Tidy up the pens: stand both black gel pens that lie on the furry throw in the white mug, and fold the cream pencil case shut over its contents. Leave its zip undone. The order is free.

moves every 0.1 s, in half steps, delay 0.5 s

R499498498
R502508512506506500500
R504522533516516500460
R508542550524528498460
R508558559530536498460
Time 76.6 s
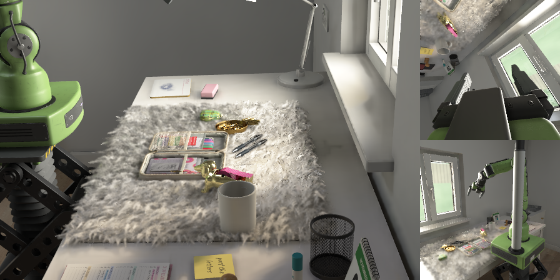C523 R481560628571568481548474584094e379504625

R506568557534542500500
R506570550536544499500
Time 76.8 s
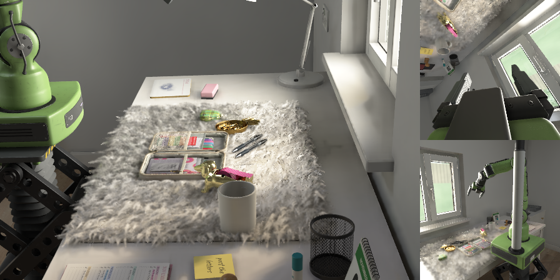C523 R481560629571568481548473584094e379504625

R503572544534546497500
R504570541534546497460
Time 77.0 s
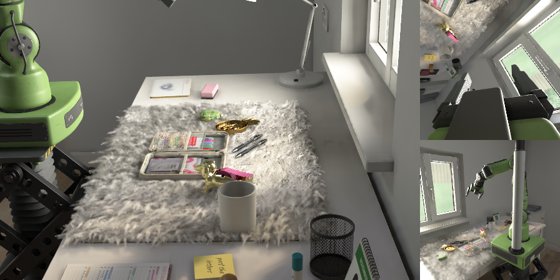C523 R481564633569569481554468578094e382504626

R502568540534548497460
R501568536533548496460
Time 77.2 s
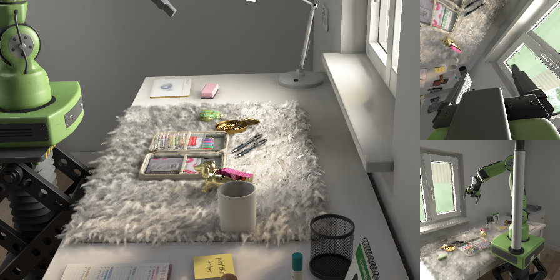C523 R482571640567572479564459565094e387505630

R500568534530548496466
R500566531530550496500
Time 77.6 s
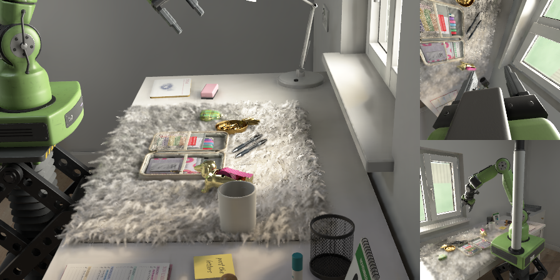C523 R484585649561576476579447533063e399509640

R502568530526550494500
R502568530526552494500
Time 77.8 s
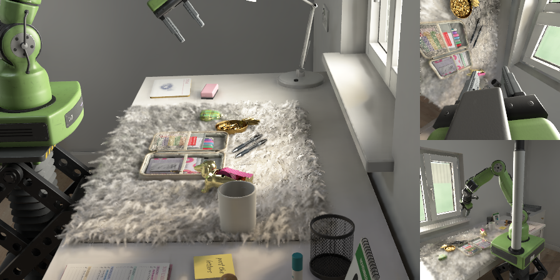C523 R484594654556579475582443506050e404512644

R500570528526552494500
R501570526523552493500
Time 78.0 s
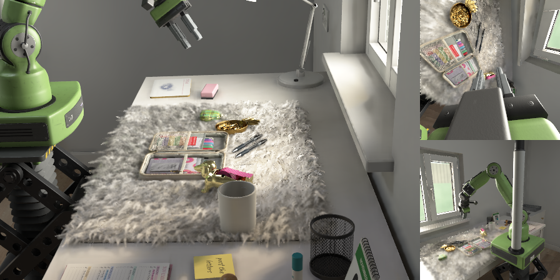C523 R484600657553580473581443490029e409515648

R501574526522552492500
R503576526522554492500
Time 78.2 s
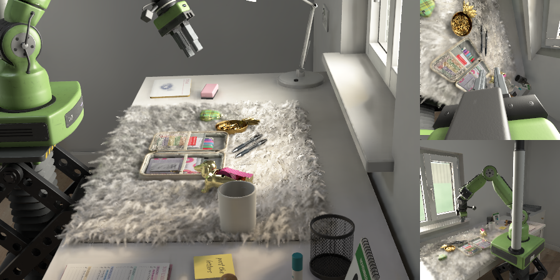C523 R485609661549583472574444464020e414519652

R505578525520554493500
R505584522519554492500
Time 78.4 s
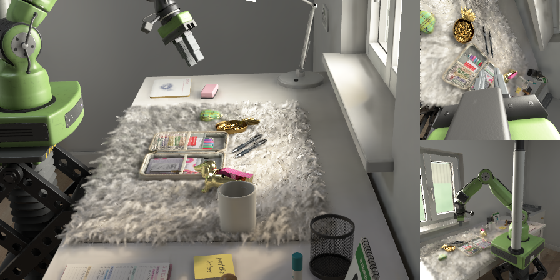C523 R485617664545584470564446445020e418524656

R505586519516552491500
R507586515514548491500
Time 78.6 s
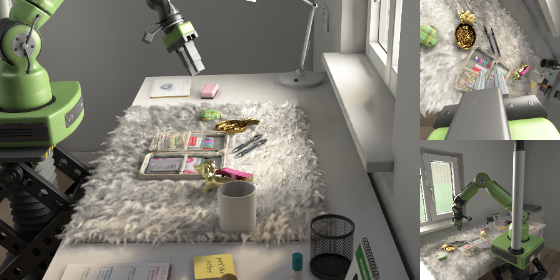C523 R485625667541586469551450430020e423529660

R508574506512536493500
R509558498506520495500
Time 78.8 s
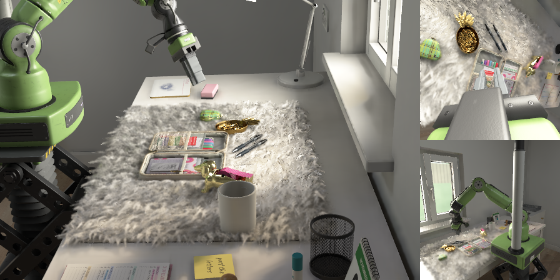C523 R486632670538587468539454420020e427536663

R505532493
R502512496502500499500
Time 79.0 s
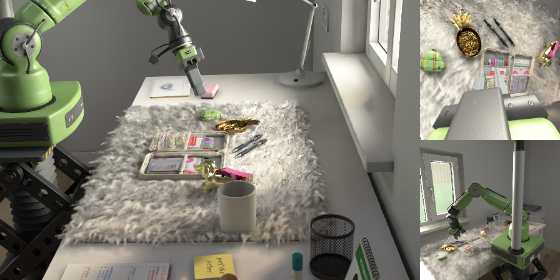C523 R487643673533588466515460410020e432544667

hold
hold
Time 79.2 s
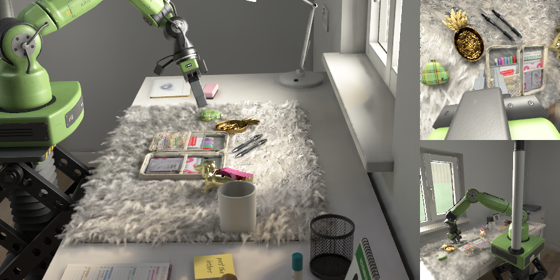C523 R488653674529589465499464407020e435553669

hold
hold
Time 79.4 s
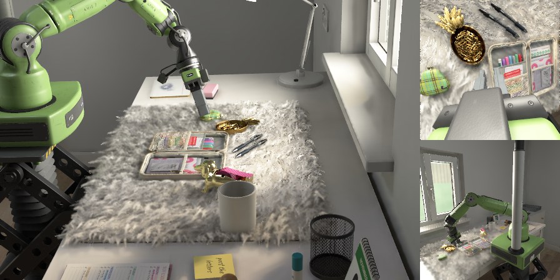C523 R488657674528589465493465406020e438559670

hold
R496494498
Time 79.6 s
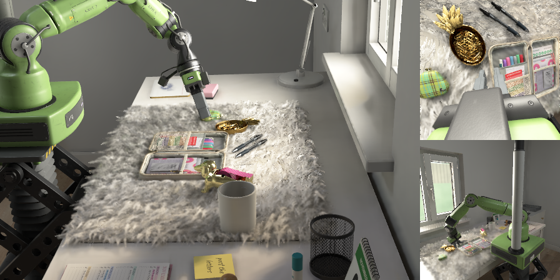C523 R489659674529589465493466406020e438561670

hold
R497494497
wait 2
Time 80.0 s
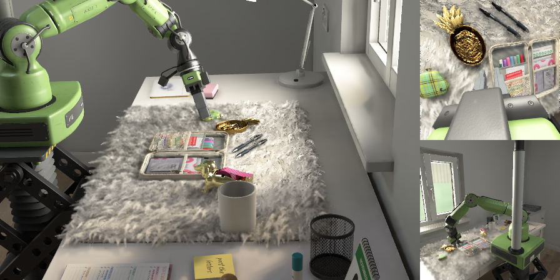C523 R489659674529589465493466406020e438561670

R505510491
R511524483
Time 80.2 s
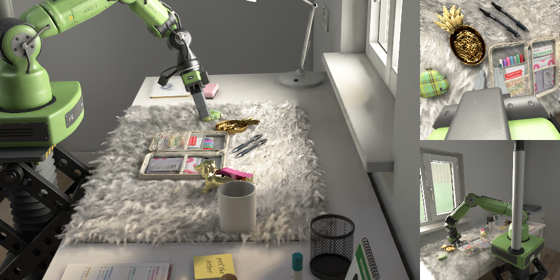C523 R489659674529589465493466406020e438561670

R515536477
R512540480
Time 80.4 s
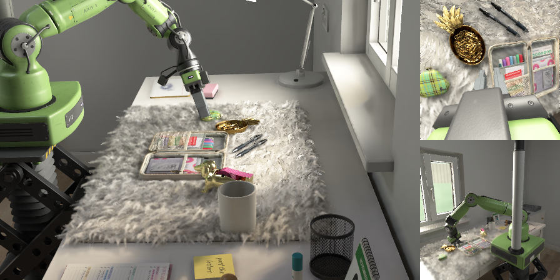C523 R489659674529589465493466406020e438560670

R508536485
R507526489
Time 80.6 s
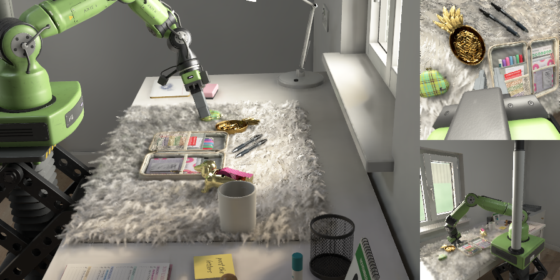C523 R489659673529589465493466406020e438560670

R502512493
hold
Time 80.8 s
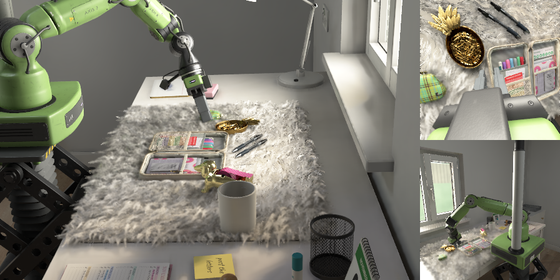C523 R491662671528589465493466406020e439562669

hold
R499496498500500500497
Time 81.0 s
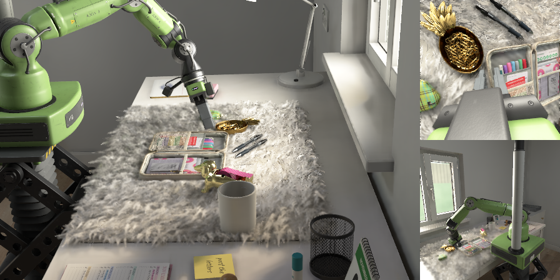C523 R492667669528589465493466406020e441566669

hold
hold
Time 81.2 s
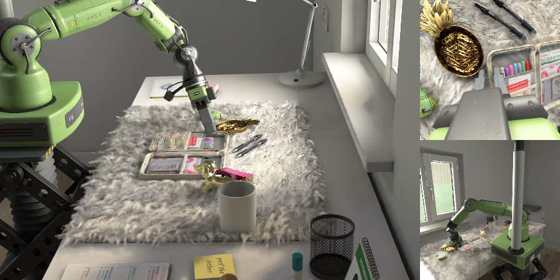C523 R493669669528589465493466406020e442569668

hold
R499498498500500500497
hold
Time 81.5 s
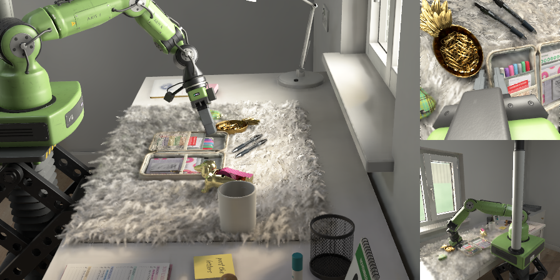C523 R493670668529589465493466406020e442569668

R499498498500500500497
hold
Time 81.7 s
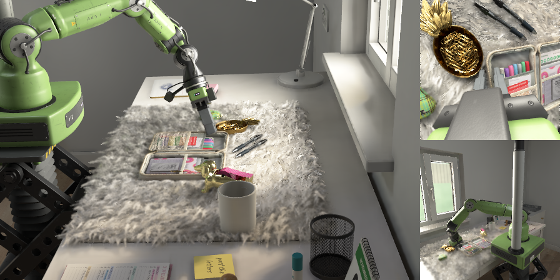C523 R493670668528589465493466406020e442569668

hold
hold
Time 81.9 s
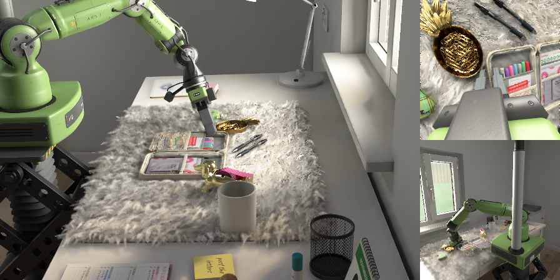C523 R493670668528589465493466406017e442569668

R499492498504500499497
R499484498512500498500
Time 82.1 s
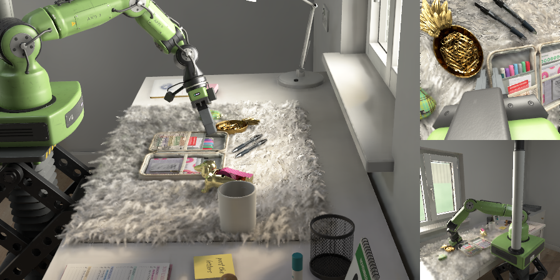C523 R493670669528589465493466406014e442569668

R499474498519500497500
R497468497524500498500
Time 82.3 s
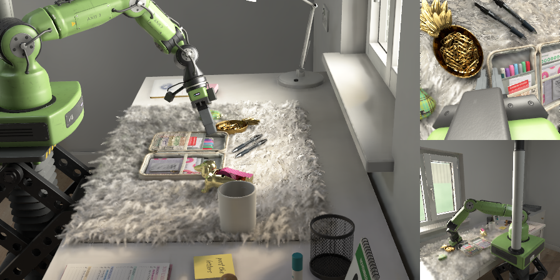C523 R493670669528589465493466406013e442570668

R498458494531500497500
R497450490540500498500
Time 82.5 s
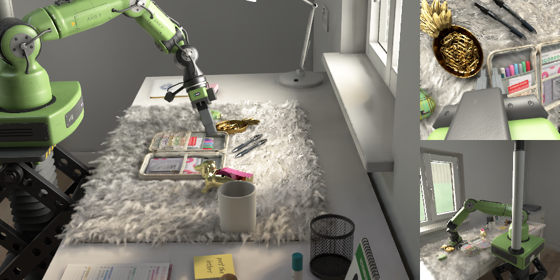C523 R493670669528589465493466406013e442570668

R496442485546500498500
R496438480550500497500
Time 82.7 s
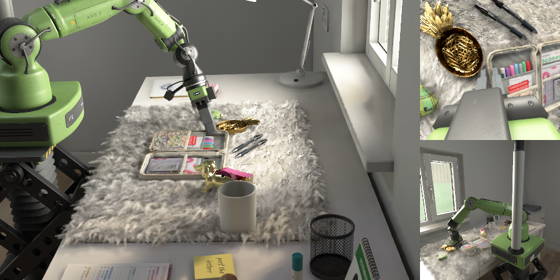C523 R493668669529591470493471405012e443567666

R495436473554500496500
R493436464559500495500
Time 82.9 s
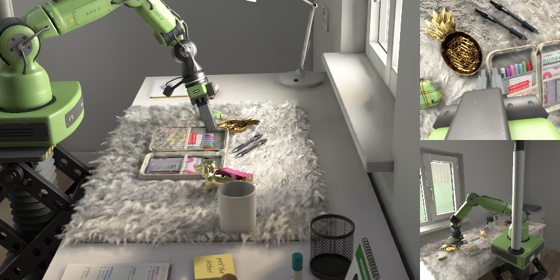C523 R493665668530593479492481402012e444561661

R493438454561500495500
R493442445564500496500
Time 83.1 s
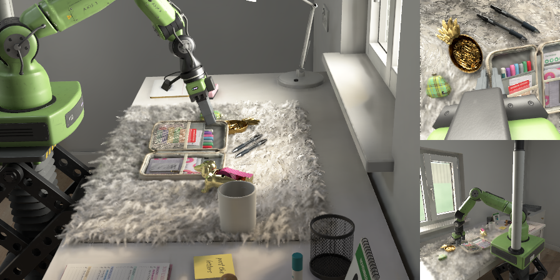C523 R493661668531595490492492401012e445553651

R493448435567498496500
R492454428569498495500e466570330
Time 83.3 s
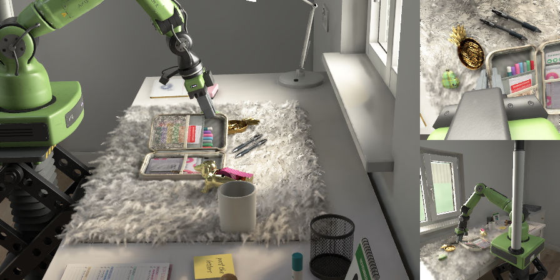C523 R493655666532595508492511401012e445546639

R493462420570500493500
R494472419570500493500
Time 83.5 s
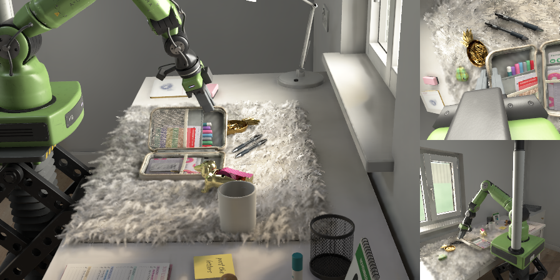C523 R492647662534588533493537407012e444541623

R493484420569500492500
R491492421565500493500
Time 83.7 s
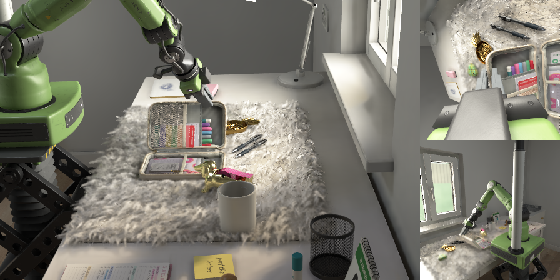C523 R492642657535581548493553416012e442541607

R490502432553500495500
R492508447539498496530
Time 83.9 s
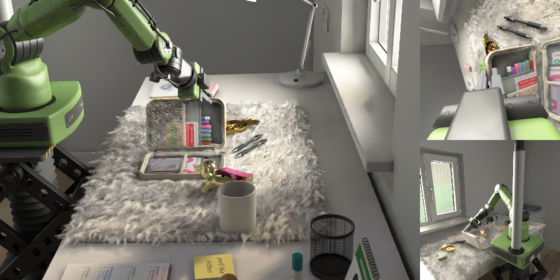C523 R491637650536565567494573432012e439548589

R494508471520498499500
hold
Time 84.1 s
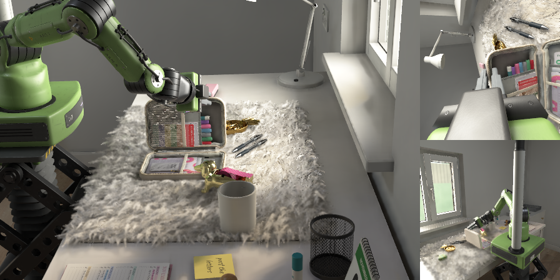C523 R491634639537540584496591458012e434560573

hold
R498498504499500498500
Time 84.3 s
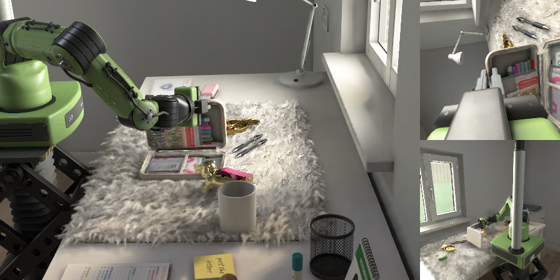C523 R490633631538519590498598480012e428576563

hold
R498500501496500501500
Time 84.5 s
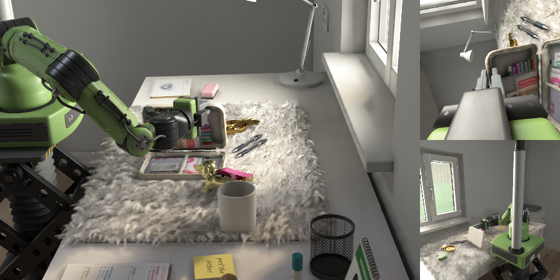C523 R490634627538509592499600491012e424589559

R498504494473500502500
R497508484447500505524
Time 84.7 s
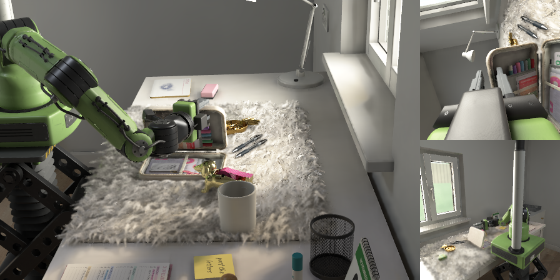C523 R490634625538506592499600493038e423592559

R496520470433500507500
R492534457427500506500
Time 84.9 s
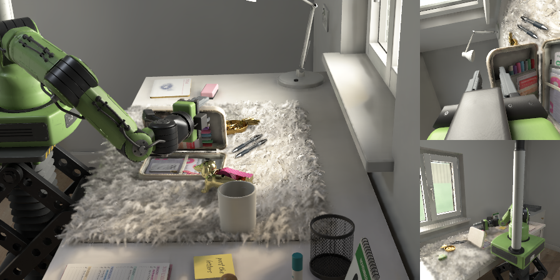C523 R490634625538506592500600493042e423592559

R492546447430500507500
R493552445437500506500
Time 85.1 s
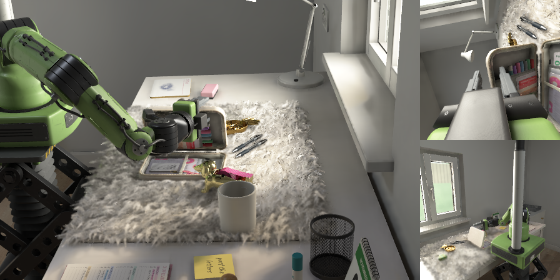C523 R490635625538510592499600490042e423591559

R495552457446500504500
R497550474454500505500
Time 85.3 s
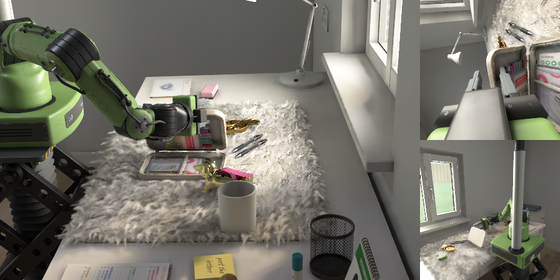C523 R489636623538530587497595468042e425579560

R497540490463500505500
R499530496469500503500
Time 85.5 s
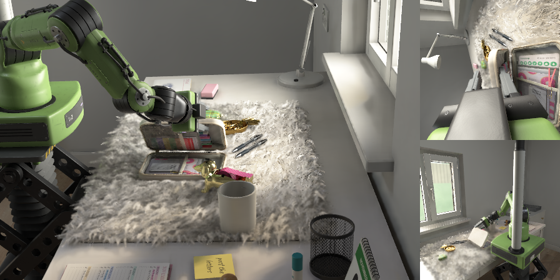C523 R489641618537553576496583444050e428564565

R497524497477500501500
R496520495484500500500
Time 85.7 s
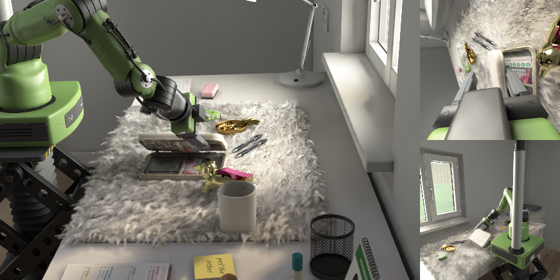C523 R488647612536569563494569427066e430556571

R496512493491500502500
R497500487494500502500
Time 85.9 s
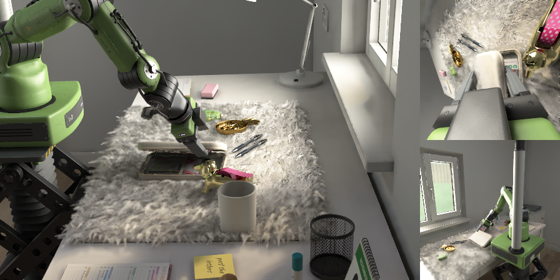C523 R488651610535577554494559419066e433552577

R497490484493500501500
R497482484492500499500
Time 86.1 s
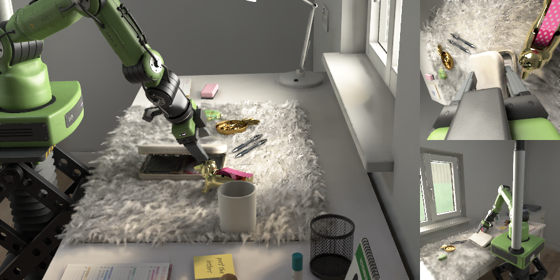C523 R488655609535584542493547412066e436550581

R497472487490500501500
R497464487487500503500
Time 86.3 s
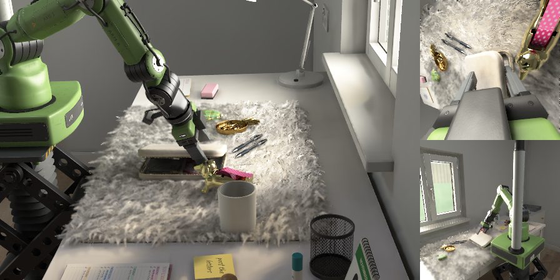C523 R488658609535586538493542410066e437550584

R498464491488500502500
R498468494490500501500
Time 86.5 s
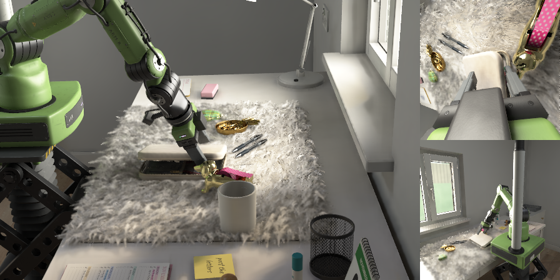C523 R488657607534587536493540409066e437550584

R497480497
hold
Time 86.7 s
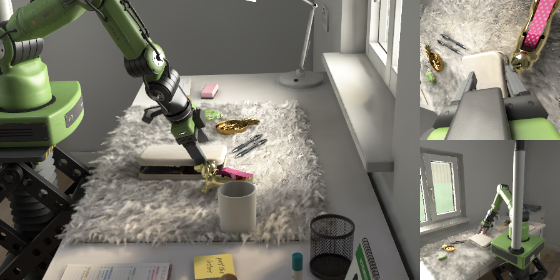C523 R488656606534588534493538408066e437548585

hold
hold
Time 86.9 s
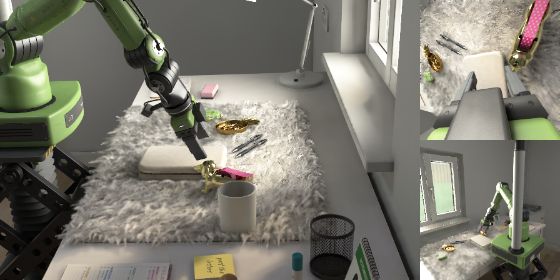C523 R488652604533590529493533406066e436544588

hold
R498498501
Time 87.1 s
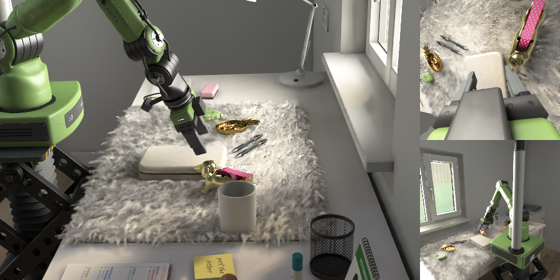C523 R488649604533591526493530405066e435541590

hold
hold
hold
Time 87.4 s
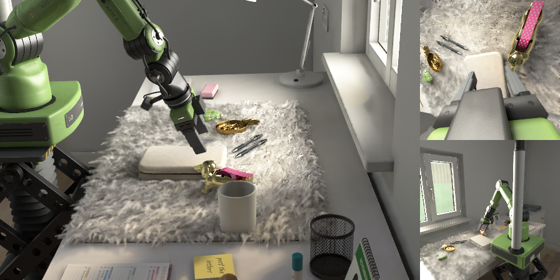C523 R488649604533591526493530405066e434540590

R514494520496488498500
R532488538492474494460
R545488556491460489460
R549490561490452488460
R551496561487448485462
R550502560487448485500
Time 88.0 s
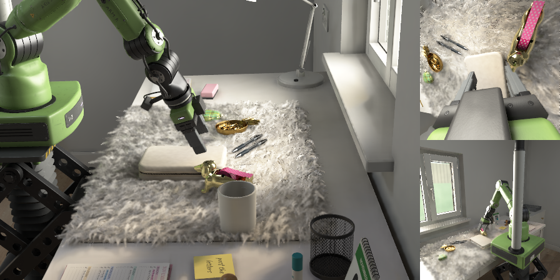C523 R488649604533591526493530405066e434540590

R549508558487448485500
R548516557487448485500
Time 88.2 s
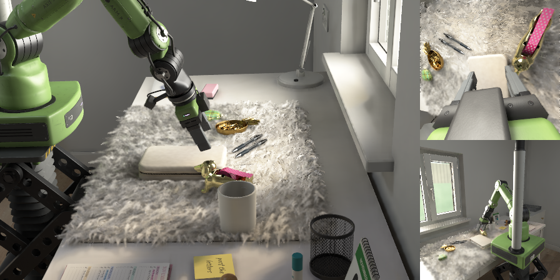C523 R490648606533591526499528404066e436540593

R542528553489452483500
R536536546490458485500
